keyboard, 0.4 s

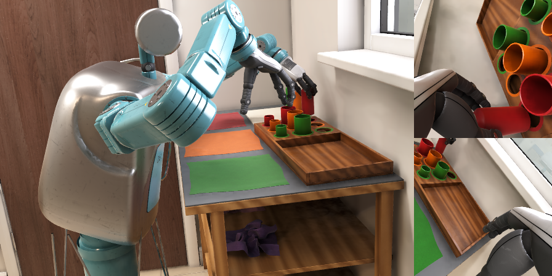R 115 224 1010, 0 100 0, 88 0 47, 96, tips 15 -12 123, 21 106 124, 4 106 125. L 313 312 1524, 47 85 23, -44 0 90, 34, tips 15 -20 125, 21 -69 125, 4 -70 126. Base. Camera 442, -2 28 96, 100 9 0

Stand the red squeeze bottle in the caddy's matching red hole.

L> f8 s3 x15
